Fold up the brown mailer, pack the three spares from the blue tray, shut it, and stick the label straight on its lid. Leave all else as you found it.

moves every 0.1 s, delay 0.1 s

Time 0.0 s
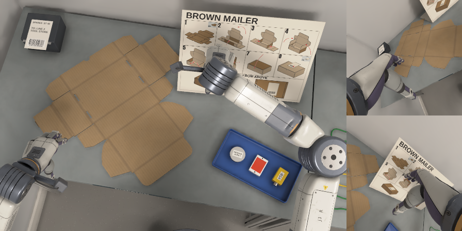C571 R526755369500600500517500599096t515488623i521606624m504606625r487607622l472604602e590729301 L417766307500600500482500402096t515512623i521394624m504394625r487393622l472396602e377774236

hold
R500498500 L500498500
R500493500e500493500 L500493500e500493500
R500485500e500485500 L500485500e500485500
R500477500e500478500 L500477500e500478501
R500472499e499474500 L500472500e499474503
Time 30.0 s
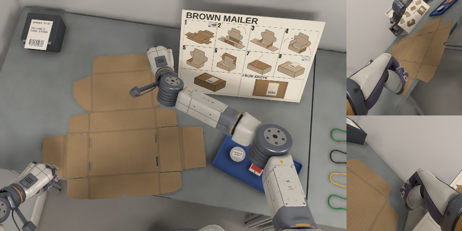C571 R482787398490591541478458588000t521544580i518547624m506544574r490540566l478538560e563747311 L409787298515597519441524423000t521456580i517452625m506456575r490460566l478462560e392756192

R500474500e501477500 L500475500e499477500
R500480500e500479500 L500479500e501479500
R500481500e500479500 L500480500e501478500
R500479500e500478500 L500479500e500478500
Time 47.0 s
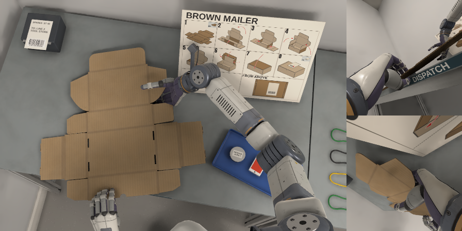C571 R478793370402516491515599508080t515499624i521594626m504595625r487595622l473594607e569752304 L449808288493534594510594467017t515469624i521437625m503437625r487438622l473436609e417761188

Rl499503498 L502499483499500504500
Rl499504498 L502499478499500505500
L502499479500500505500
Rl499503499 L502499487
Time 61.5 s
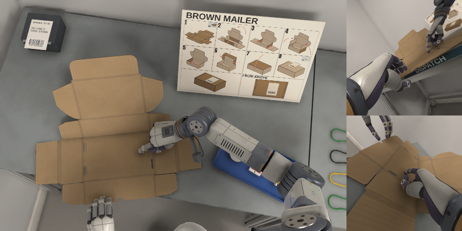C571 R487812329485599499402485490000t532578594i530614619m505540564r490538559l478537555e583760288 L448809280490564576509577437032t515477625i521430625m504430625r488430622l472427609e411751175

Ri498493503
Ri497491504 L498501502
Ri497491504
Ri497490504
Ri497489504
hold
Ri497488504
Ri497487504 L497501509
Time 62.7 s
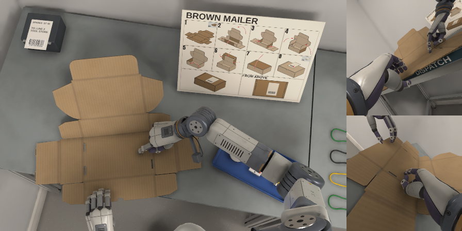C571 R486811329485599498402485490000t532578594i529612621m505540564r490538559l478537555e583760288 L445808289490564576508577436032t515477625i521430625m504430625r488430622l472427609e411753179

L498484510497500500500
Ri497485505 L498479506496500499500
L498479508494500499500t501497499
L498482511489500499500t501495499
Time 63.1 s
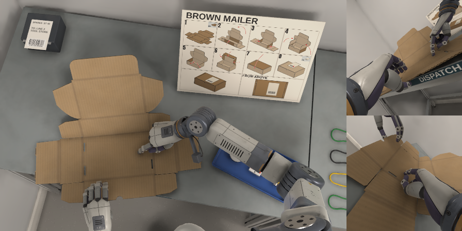C571 R486811329485599498402485490000t532578594i529612621m505540564r490538559l478537555e583760288 L445801292491570571509572431037t515482625i521430625m504430625r488430622l472427609e410752177

L498484512484501498500t500493499
Ri498485504 L498485514482502497500
L499487516481503497500t501491499
Ri498484504 L499491518479502498500t501490499
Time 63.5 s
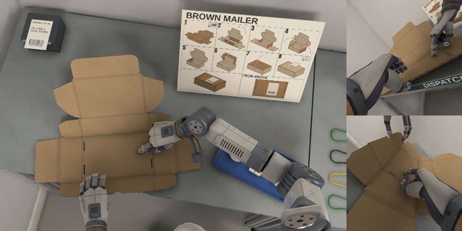C571 R486811329485599499402485491000t532578594i528612621m505540564r490538559l478537555e583760288 L445797296494583556509556418037t514482625i521430625m504430625r488430622l472427609e407751180

Ri498483505 L499494517478501498500t502489498
L499496517478501498500t502488498e473496547
Ri498483505 L499497516479500497500t503488498e479497547
L498497517478500498500e486499547
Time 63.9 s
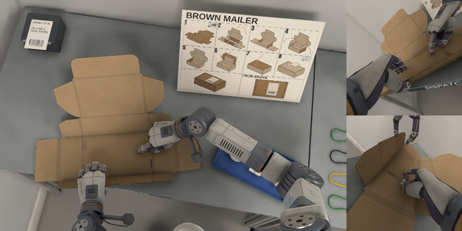C571 R486811329485599499402485491000t532578594i528611621m505540564r490538559l478537555e583760288 L444795301497595530509530405034t513479624i521430625m504430625r488430622l472427609e396750198

Ri498482505 L498499518478500498500t503489498e493502545
L498501519479500498500e498503546
Ri499482505 L498503520479499497500t503490498
Ri500481505 L498505521478499498500
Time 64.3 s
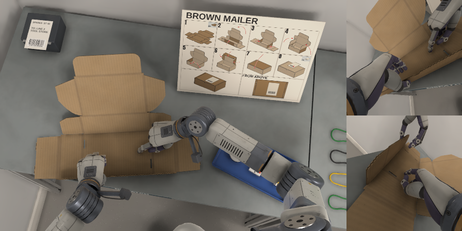C571 R486811329485599499402485491000t532578594i527611621m505540564r490538559l478537555e583760288 L444795306500600502510502400031t514476624i521430625m504430625r488430622l472427609e395750215

L497508523478500498500t504492499
L498510523479500498500
Ri500481505 L497512521480499498500t504494499
Ri500480505 L498512516483499498500t503495499
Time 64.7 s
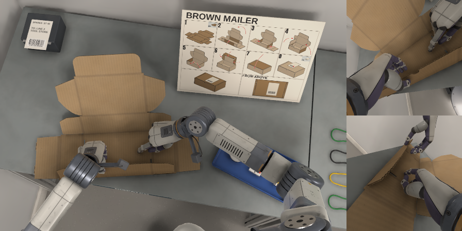C571 R486811329485599499402485491000t532578594i528611621m505540564r490538559l478537555e583760288 L443797313502597474509474404029t515474624i521430625m504430625r488430622l472427609e399752232

L498512513486499499500t503496499
L499511510489499499500t502496500
L499511509489499500500t502497500
Ri500480505 L499506501499499501500t502497500
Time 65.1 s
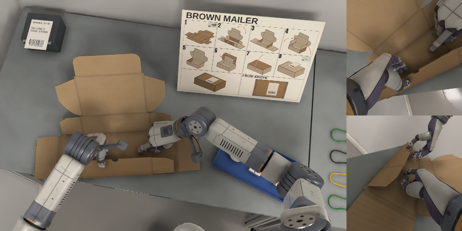C571 R486811329485599499402485491000t532578594i528611621m505540564r490538559l478537555e583760288 L443800316504591458508458410030t516475624i521430625m504430625r488430622l472427609e402751242

L500498490513499502500t502497500
L501493479523499503500t502497500
Ri499479506 L501491475526499503500t501498500
L501494475526499503500
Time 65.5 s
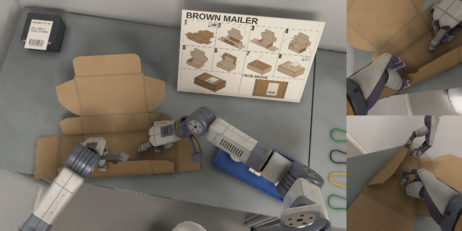C571 R486811329485599499402485491000t532578594i529610621m505540564r490538559l478537555e583760288 L444797310501599486509486401029t517474625i521430625m504430625r488430622l472427609e397752228

L501496475526499502500t500499499
L501500473526499502500t500500499
Ri499480505 L501502471527499503500
Ri499481505 L502494471523500502500t499501500e500488445
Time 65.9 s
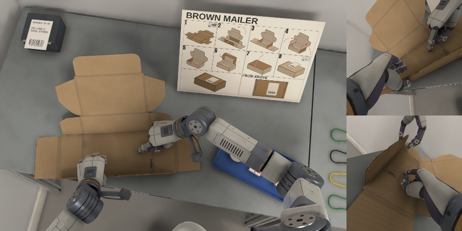C571 R486811329485599499402485491000t532578594i529610622m505540564r490538559l478537555e583760288 L444796300498598522509522403029t517474624i521430625m504430625r488430622l472427609e395750204

L502480473517500502500t499502500e495483459
L494472484508506501500t499502501e479471481
Ri500481504 L484472495500514501500
L474480506494522502500
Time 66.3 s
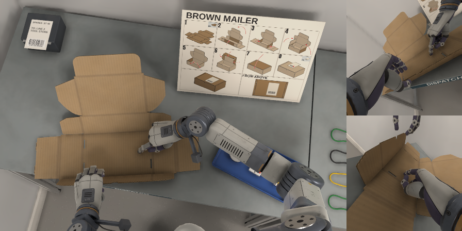C571 R486811329485599499402485491000t532578594i529610621m505540564r490538559l478537555e583760288 L441785295500595531497531405032t516477625i521430625m504430625r488430622l472427609e387739194

L468489512492527502500
L468495514493526502500
L472496512494522501500
Ri499481505 L478498510495518501500
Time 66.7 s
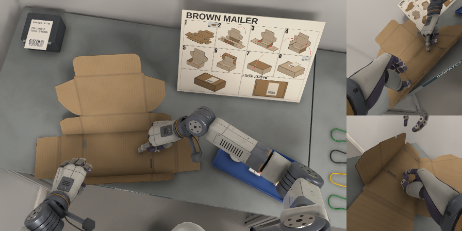C571 R486811329485599499402485491000t532578594i529610621m505540564r490538559l478537555e583760288 L430782299506598521465522409032t516477625i521430625m504430625r488430622l472427609e374717202

L479498510495517501500
L480499510496516501500
Ri499480505 L480498510496516501500
Ri498480505 L481499509496515501500e496488514
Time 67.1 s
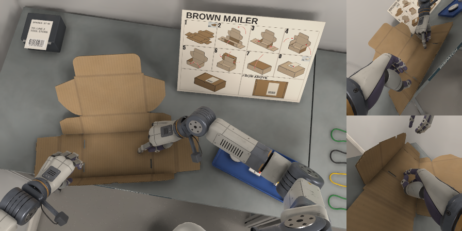C571 R486811329485599499402485491000t532578594i529610621m505540564r490538559l478537555e583760288 L423782302507599515447517417032t516477625i521430625m504430625r488430622l472427609e371708208

L486498508496514500500e498495513
L493499505
L498500502
hold
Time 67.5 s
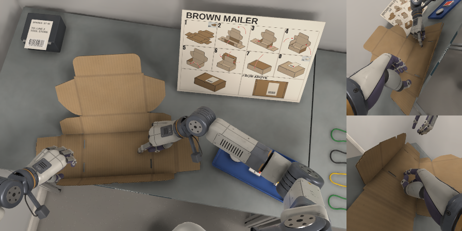C571 R486811329485599499402485491000t532578594i529610621m505540564r490538559l478537555e583760288 L419781303509599511437514423032t516477625i521430625m504430625r488430622l472427609e370707211

hold
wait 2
Ri499479505 L501500501
hold
hold
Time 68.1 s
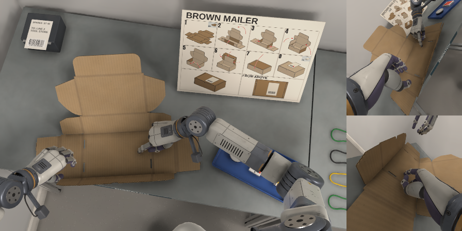C571 R486811329485599499402485491000t532578594i529610621m505540564r490538559l478537555e583760288 L420781303509599511438514423032t516477625i521430625m504430625r488430622l472427609e370707211

L500501502
hold
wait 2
Lt509496500i500491501m500497501r500499500
Lt535479494i502473499m500484504r499490502l499497500
